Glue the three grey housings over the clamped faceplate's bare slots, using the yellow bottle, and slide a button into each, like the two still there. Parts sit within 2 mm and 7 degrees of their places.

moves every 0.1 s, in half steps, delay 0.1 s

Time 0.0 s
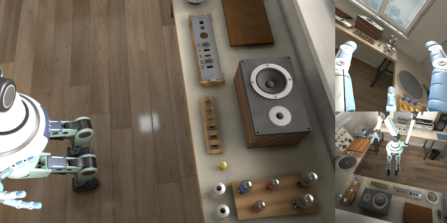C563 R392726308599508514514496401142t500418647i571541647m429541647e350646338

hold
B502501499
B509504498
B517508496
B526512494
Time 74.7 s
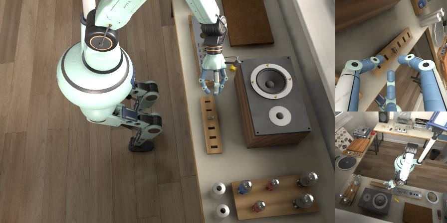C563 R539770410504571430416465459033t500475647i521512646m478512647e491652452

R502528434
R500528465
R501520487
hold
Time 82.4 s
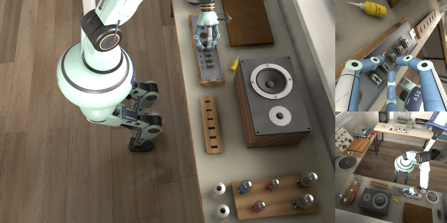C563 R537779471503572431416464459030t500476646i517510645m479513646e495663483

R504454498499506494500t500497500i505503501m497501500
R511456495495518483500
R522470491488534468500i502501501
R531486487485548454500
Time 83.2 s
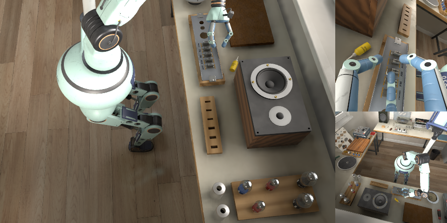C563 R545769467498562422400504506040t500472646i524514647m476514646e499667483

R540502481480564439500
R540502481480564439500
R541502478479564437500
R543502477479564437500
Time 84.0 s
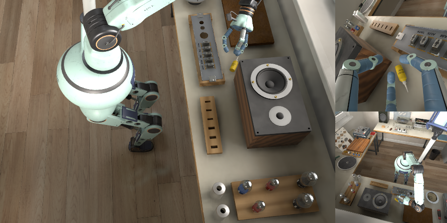C563 R563769457468554422494581558040t500472646i524514647m476514646e514689479

R523554488487536464500
R512556493493520479500
R506546498
R500524500
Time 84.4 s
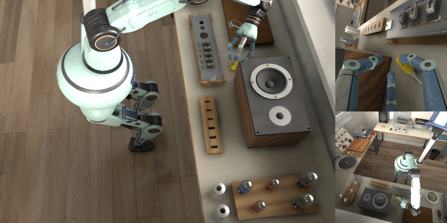C563 R567780455462556426525583550040t500472646i524514647m476514646e520700477

hold
hold
R500502500
R498516501500498500500
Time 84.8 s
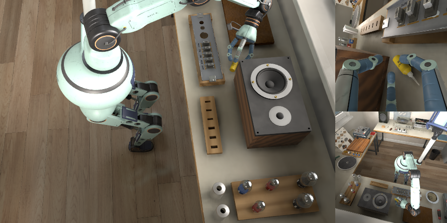C563 R567782455463556426525583550040t500472646i524514647m476514646e520702477

R497530503500496500500
R499534503500496500500
R498530501t500506500i495497500m505497500
R500520500t500512500i490494500m510494500
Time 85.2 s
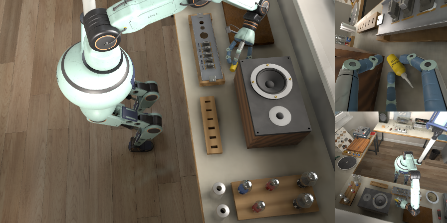C563 R566788455464556425524583550040t500472646i524514647m476514646e521705478

R501508502t500512500i490494500m510494500
R501504502t500511500i490494500m510494500
Rt500499499i497499498m502499498
R501502502t500499498i495499496m504499496
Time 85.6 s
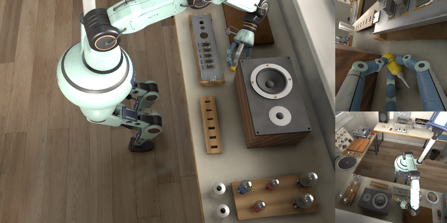C563 R567790456464556425524583550021t500485647i518509648m482509648e521707478

hold
R500500500
hold
R500494500
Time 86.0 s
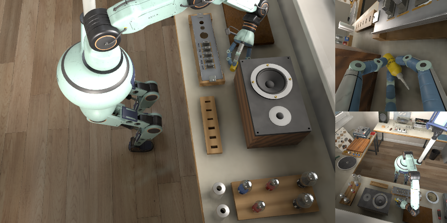C563 R567790456464556425524583550022t500483645i518509646m482509645e521708478

R500470500
R499438498
R500402496501500497500
R499378492503502497500
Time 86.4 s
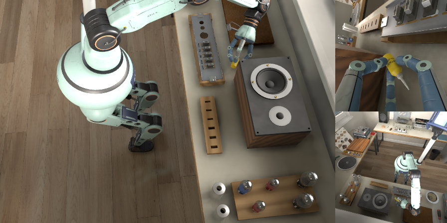C563 R567781455465556425524583551022t500483645i518509646m482509645e520702478

R497368482505504496500
R496368469507506491500
R491374454510510487500
R487386438514512483500
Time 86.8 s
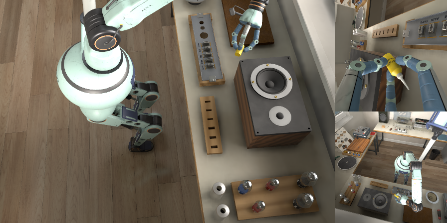C563 R566752450466562429531579554022t500483645i518509646m482509645e513681473

R483410420518514477500
R479438407520518472500
R476464388525522467500
R475484376528522464500
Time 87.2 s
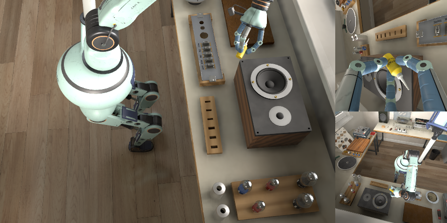C563 R562736433472577443551563559022t500483645i518509646m482509645e500661460

R472494368530524459500
R469496367532526458500
R468496364532526458500
R469498361532526458500
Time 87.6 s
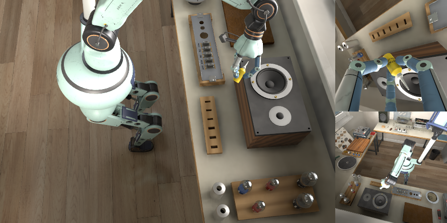C563 R556735405489594467576529558022t500483645i518509646m482509645e486648446

R469498361532526458500
R469500361532526458500
R468502364529526457500
R469506367528524460500
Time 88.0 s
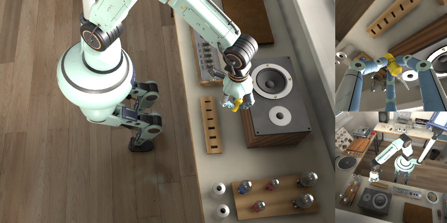C563 R551735379512599488588495546022t500483645i518509646m482509645e477645433

R470520380527522462500
R474542394524520466500
R480568413520516472500
R485594430517514478500
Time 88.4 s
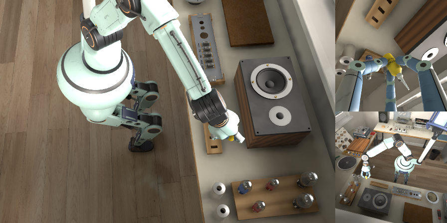C563 R545741350541591505588459525022t500483645i518509646m482509645e475649416

R488614446512512482500
R491628463509508485500
R494630481505504491500
R496624491503502497500
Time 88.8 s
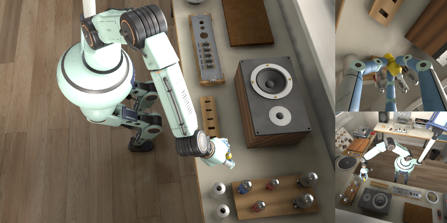C563 R543762340552585510583447515022t500483645i518509646m482509645e478662399

R498594496
R500562500
R501530502
hold
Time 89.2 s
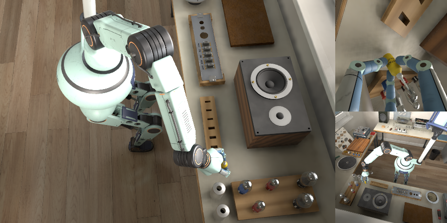C563 R543784338554584511583445513022t500483645i518509646m482509645e482673390

hold
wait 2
R500500500
R500504500499502503500
R502506499500502504500
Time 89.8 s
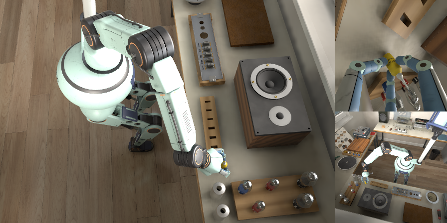C563 R543784338553584510583446513022t500483645i518509646m482509645e483674390

R502506499
R500506500501500502500
R500506500
R500506500
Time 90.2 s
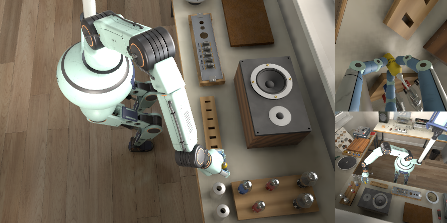C563 R543786338552585510584447513022t500483645i518509646m482509645e483675390

R500508500
R500506500
R500498500m504499499
hold
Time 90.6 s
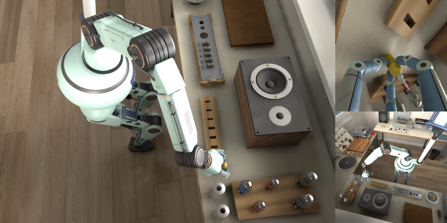C563 R543787338552585510584448513022t500483645i518509646m482509645e484675390

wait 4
Rt500499500i496499499m504499499
Rt500495501i501502500m500502500
Rt500488502i507505501m494505501
Rt500486502i510507501m491507501
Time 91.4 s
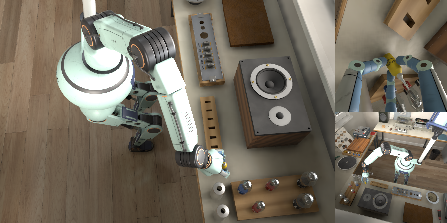C563 R543787338551585510584448513025t500480645i519510646m481510646e484675390

Rt500489501i509506501m491506501
hold
hold
hold
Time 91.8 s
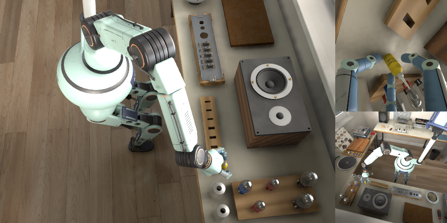C563 R543787338552585510584448513047t500468647i527516647m473516647e484675390

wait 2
R488478497
R474456496
R465440493
R462434492t500495500i505503500m495503500
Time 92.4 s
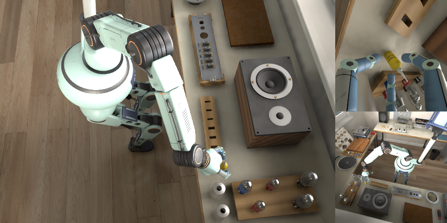C563 R541783338552585510584448513049t500467647i528516647m472516647e481672391

R464428492t500484500i514508500m486508500
R469424494
R474418496
R478412494
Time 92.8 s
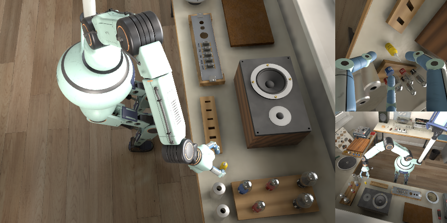C563 R532767336552585510584448513072t500455647i538522647m462522647e475663395

R485428496
R490454498
R497476499
hold
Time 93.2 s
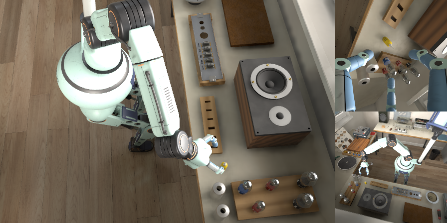C563 R529752336551585510584448513081t500452647i542524647m458524647e471656400

hold
hold
hold
hold
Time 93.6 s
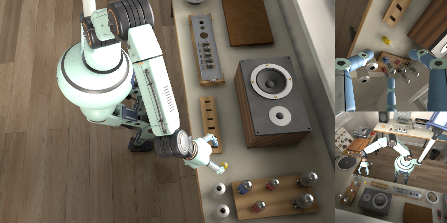C563 R529751336551585510584448513081t500452647i542524647m458524647e471656401

hold
hold
hold
hold
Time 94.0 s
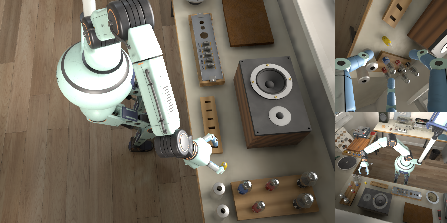C563 R529751336551585510584448513081t500452647i542524647m458524647e471656401

done
